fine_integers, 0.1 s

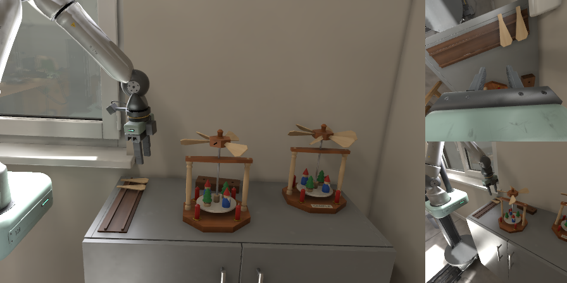R 369 280 147, 7 13 -99, 25 96 14, 44. Camera 522 -693 492, 5 96 -29, 100 -4 5
36869,28013,14700,3993,30530,2083,4424

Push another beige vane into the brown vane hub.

34935,30949,11159,2335,30988,1228,4424
